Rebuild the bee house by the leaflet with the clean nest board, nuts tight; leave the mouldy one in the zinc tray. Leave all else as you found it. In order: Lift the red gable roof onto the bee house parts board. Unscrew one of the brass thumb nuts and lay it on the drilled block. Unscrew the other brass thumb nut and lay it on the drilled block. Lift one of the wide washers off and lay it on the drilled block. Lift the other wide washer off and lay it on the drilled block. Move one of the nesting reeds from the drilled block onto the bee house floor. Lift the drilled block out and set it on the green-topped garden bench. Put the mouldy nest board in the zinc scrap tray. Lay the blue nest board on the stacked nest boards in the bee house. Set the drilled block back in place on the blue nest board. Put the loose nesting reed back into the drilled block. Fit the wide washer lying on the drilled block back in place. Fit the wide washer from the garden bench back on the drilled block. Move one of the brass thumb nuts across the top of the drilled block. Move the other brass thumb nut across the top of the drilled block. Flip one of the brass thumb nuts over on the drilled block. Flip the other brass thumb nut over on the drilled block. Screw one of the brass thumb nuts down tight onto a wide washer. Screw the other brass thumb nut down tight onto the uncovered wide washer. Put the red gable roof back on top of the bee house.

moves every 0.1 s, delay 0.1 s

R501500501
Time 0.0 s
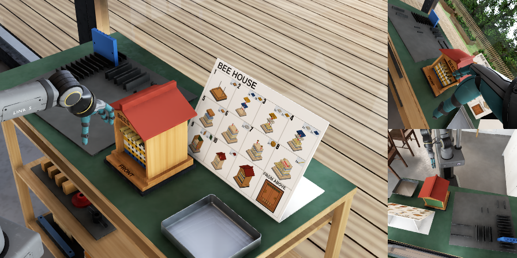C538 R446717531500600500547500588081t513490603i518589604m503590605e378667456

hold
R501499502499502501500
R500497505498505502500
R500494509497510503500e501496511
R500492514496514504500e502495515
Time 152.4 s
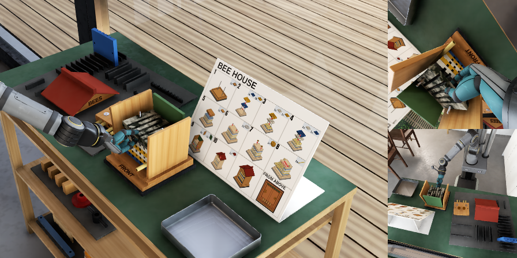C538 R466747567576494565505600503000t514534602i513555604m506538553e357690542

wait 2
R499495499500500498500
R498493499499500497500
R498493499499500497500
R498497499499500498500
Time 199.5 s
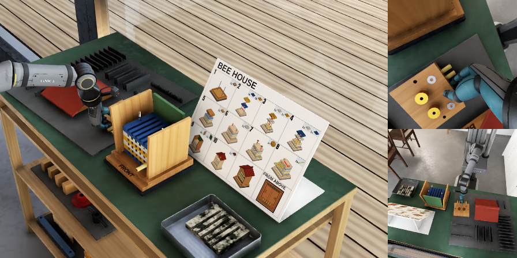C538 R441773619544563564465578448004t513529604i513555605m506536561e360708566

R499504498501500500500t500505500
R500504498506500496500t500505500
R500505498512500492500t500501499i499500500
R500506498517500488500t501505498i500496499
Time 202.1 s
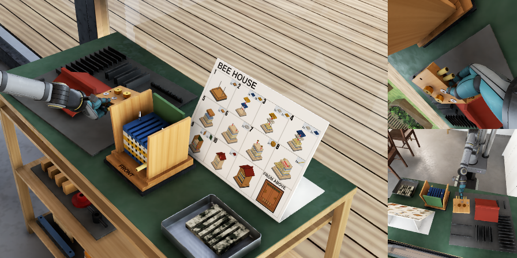C538 R441751615559505580496600496000t510537603i513550605m506537554e352688543

R510444481500505499500
R513448475500505500500
R517456468501505500500
R522469458
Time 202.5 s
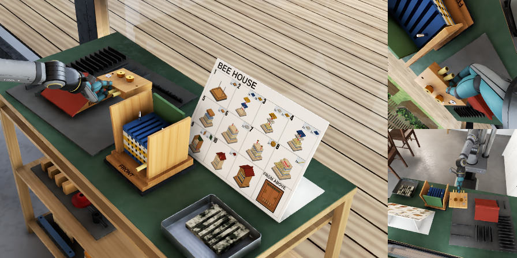C538 R445731608564505576497600496000t511537603i513549605m506537554e346685541

R525483451
R527494448500501499500
R528499446t507519490m500501499
R528501447
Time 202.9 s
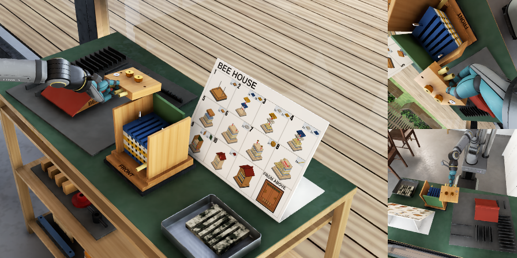C538 R453723592567505574496600496000t511537603i513549605m506537554e347684538

R527501447
R524502451501500499500
R520501459
R513501474
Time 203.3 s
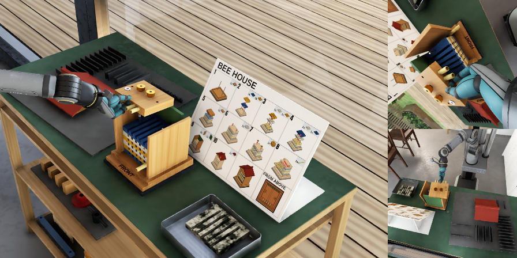C538 R463724574567505574497600496000t512537603i513549605m506538553e353687534

R506500488
R502499497
hold
hold
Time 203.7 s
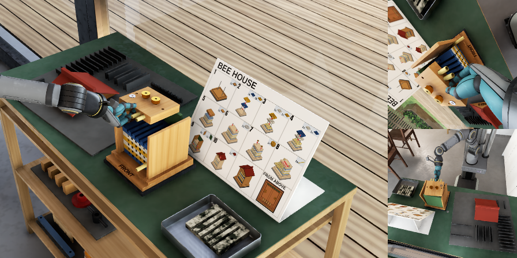C538 R466724567567504574497600497000t512537603i513549605m506538553e356688533

R499508500504505496500
R499517500507508492500
R498527500507509492500
R498529499505506494500
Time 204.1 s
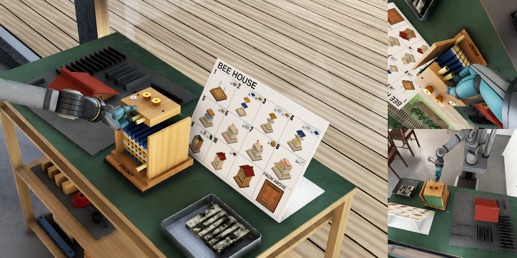C538 R466727567571497570503600502000t512537603i513549604m506538553e354687532

R499522499
R500511500501502499500t506519491i505476488
R500503500
hold
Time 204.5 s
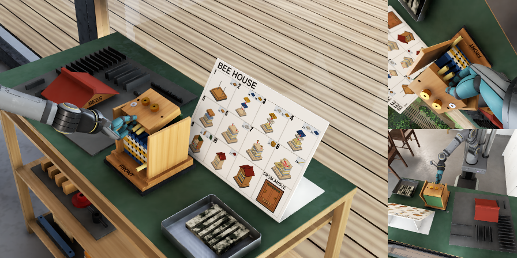C538 R466734567574492567507600505000t512537603i513549605m506538553e354687531

R500500500500500501500
hold
hold
R500498500495500506500
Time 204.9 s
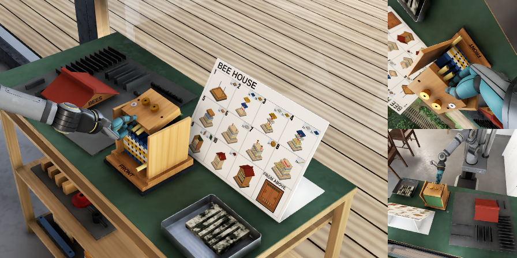C538 R466734567574492567506600505000t512537603i513549605m506538553e354687531

R500497500491500510500
R500496500488500514500
R501498500488500514500
R501498499492501510500
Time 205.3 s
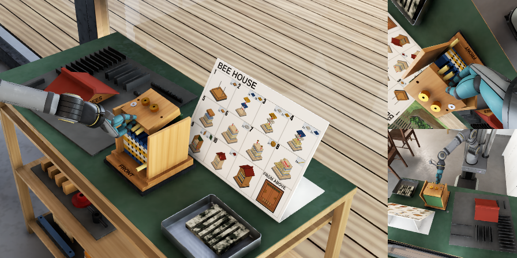C538 R466734567574507567495600495000t512537603i513549605m506538553e354687533

Rt506517492i505476487
hold
R500500500499500501500
hold
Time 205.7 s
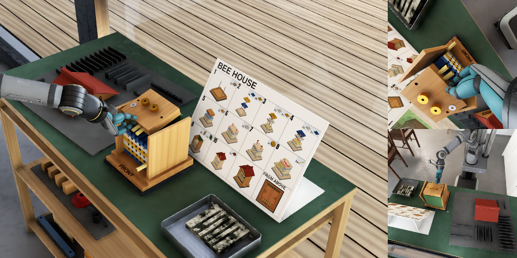C538 R466734566573515566489599490000t512538603i513550605m506538553e355688535

hold
hold
R500499501496500505500
R501497502492500510500
R501496502488500514500t506516493
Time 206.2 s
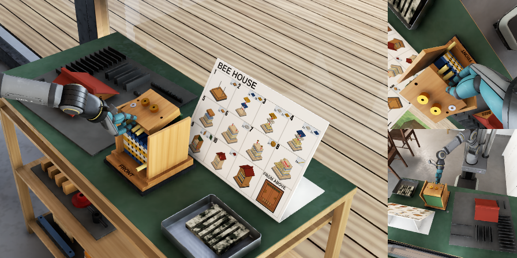C538 R466734566573518566487598488000t512538603i513550605m506538553e356689536

R502497502487500515500
R501498500491500511500
Rt506514494i505474486
hold
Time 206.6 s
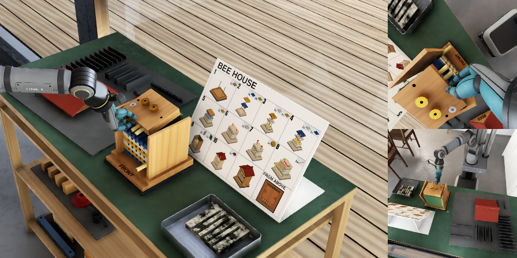C538 R466733567568538562472593475000t512539602i513551605m506538553e362693540

hold
hold
R501500501495500505500
R502499502491499510500
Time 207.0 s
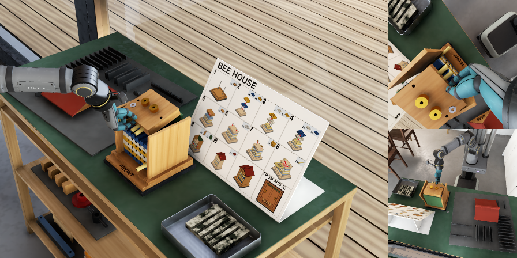C538 R466733567568539562470592475000t512539602i514551605m506538553e362694540

R503499502488499514500
R503499502489499513500t501521489i503482491
R501499501493500509500
Rt496500501i499503502m499498510
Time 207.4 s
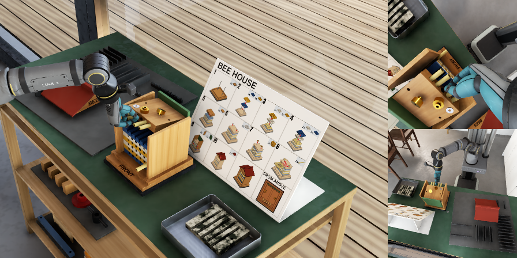C538 R466734567560556557458583463000t515538603i515545603m506538553e371703541

Rt498498502i499501502
R500500500500499500500i499499501
Ri500496500
Rt500502499i501494499
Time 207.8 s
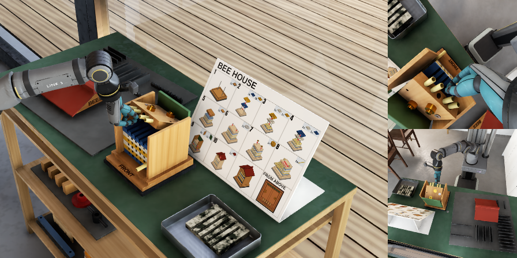C538 R466734567559558556456581462000t513536605i513547606m505536562e375708541

Rt501513495i502487495m500500498
Rt502519491i503482491m501500497
Rt501511496i502490496
Rt501504499i500497499m500500497
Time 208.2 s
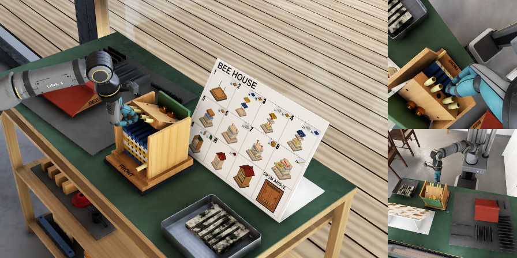C538 R466734567559558556456581461000t512538604i515544605m505536560e375708541

Rt501502499i499498499m500500497
Ri500497499
R496496496i501497499
R488488489m500501499
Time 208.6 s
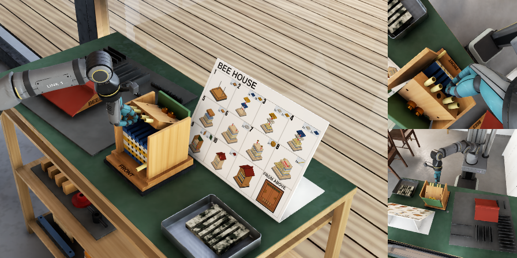C538 R466734567559558556456581461000t512537604i514546605m505536557e375708541

R481481482
R476476478
R479480480
R487487487
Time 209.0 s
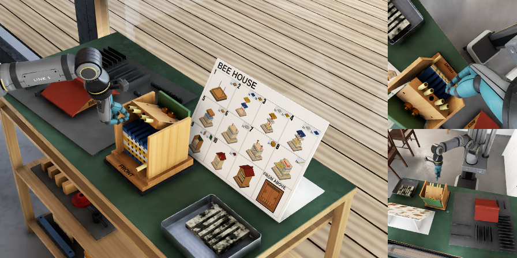C538 R460727561559558556456581462000t512537604i514546606m505537557e368699540

Rm500500501
hold
hold
Rt501502499i500499499
Rt500492501i500510502m500499508
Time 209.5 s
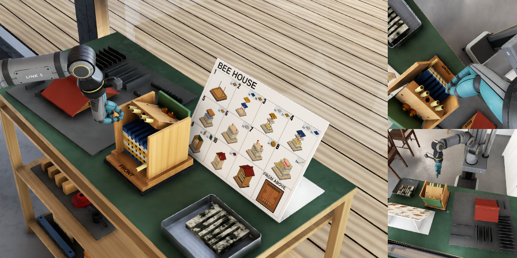C538 R458725559559558556456581461000t512537604i514546606m505537557e364696539

Rt500477503i500521503m499503526
Rt500466502i502535500m498531544
Rt501461499i504534497m498552539
Rt501471497i504523496
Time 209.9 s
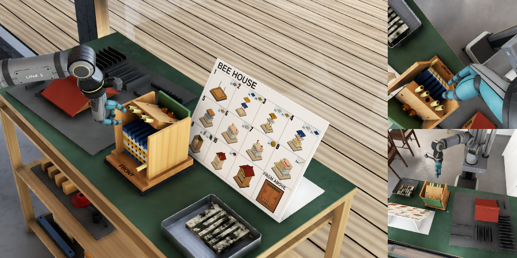C538 R458725559559558556456581461021t512519607i514566608m504540583e364696539

Rt500482496i502513496
Rm500511499
Rt500497499
hold
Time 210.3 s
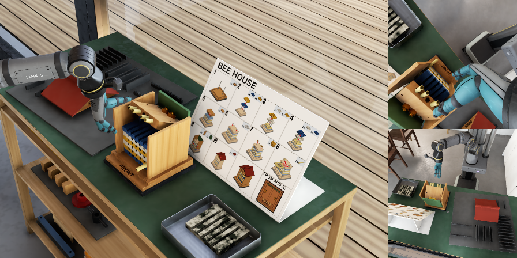C538 R458725559559558556456581461081t513491603i518587605m503587605e364696539

Rm500501500
hold
R500498500
R500493500e500494500
R500484500e501486500
R500476500e501479500
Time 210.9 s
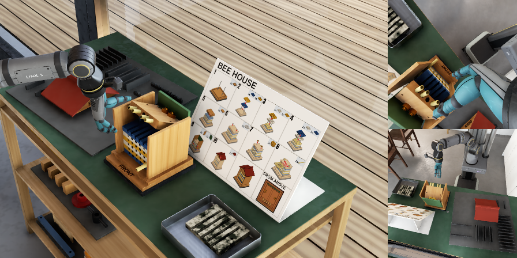C538 R458725559559558556456581461081t513490603i517586605m503590605e364695539

R501473500e502477500
R501476500e500475500
R500483500e499478500
hold
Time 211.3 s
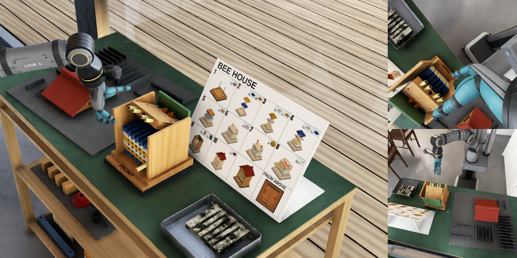C538 R458716559559558556456581461081t513490603i517586605m503590605e365688539

hold
hold
hold
hold
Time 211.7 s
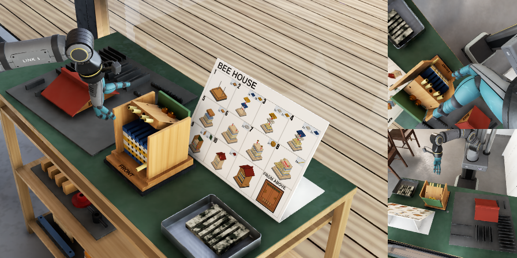C538 R458714559559558556456581461081t513490603i517586605m503590605e364684539

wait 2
R503504502t500510501i500496500m500494500
R506509504500501499500t500515501i500491500m500489500
R509514507501502498500t500515501i500490500m500487500
R510516508t500513500m500487500
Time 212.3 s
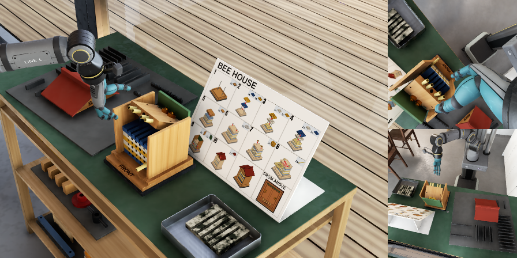C538 R459716560559558556456581462068t513500604i517579607m503582605e365685539

R511519509502502498500t500506500i500493499m500488500
R512520510501502498500t500507500i500491500m500495500
R512520510501502497500i500496500m500495500
R511519510501502497500i500496500m500496500
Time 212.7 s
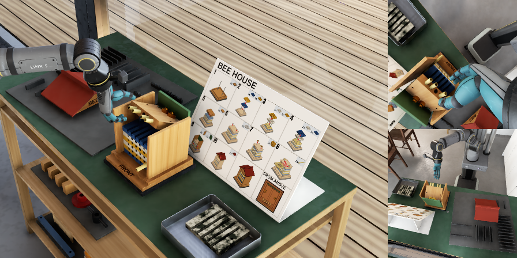C538 R463722563562556555457583464048t513510604i517570606m503570605e366687541

R510517508t500506500i500497500m500497500
R508513506501501499500t500501500i500498500
R505508504501501499500t500507499i500495499m500497499
Rt500498500i501500500m500499500
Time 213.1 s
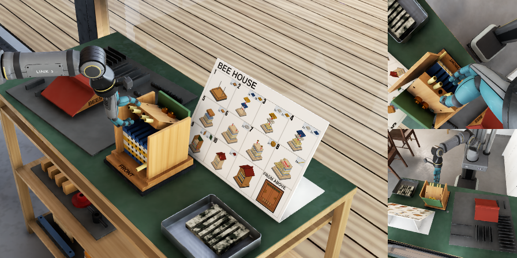C538 R466728566564554555459584466041t513514604i517567606m503567605e368689542

hold
hold
hold
R504503503t500503500i500497500m500498500
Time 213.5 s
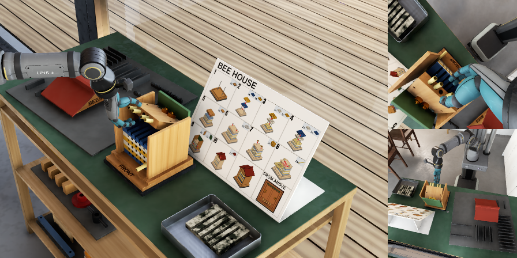C538 R467729566565553555459585466041t513513604i518567606m503566605e368689542

R509506507499500501500t500504500m500499500
R512509510t501515497i499490498m500496499
R513509510498500502500t500502500i500498500m500499500
R512509510t501513497i500491498m500495499
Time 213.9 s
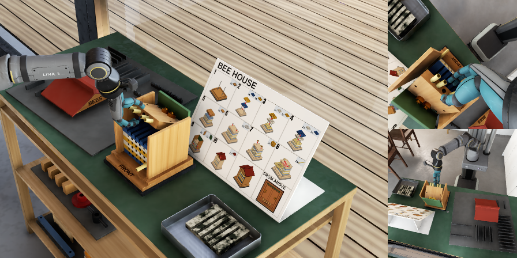C538 R469731569564554554458584465029t513520604i518560605m503564605e371693543

R511508510499500501500t499494501i500503501m500499501
R508506507
Rt499492502i500505501
R502500500500500500500t500496501
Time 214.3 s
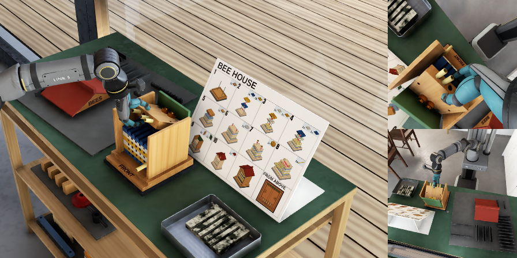C538 R473734572564556553457583464031t513518604i518562605m503562605e377702544

R500499500t500503500i500497500m500497500
Rt500507500i500495500m500495500
Ri500495500m500494500
Rt500505500i500494500m500495500
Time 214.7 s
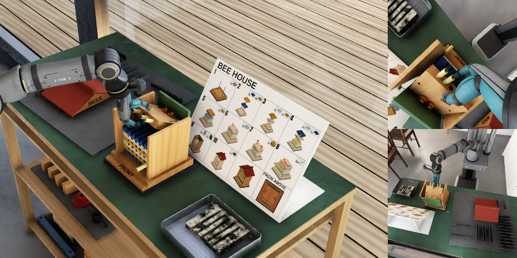C538 R473734572563556553457583464027t512520605i518559605m503559605e378703543

Rt500505500i500494500m500494500
Rt500505500i500499500m500499500
Rt501507498i500496499m500497499
Rt502519493i499488496m500494497
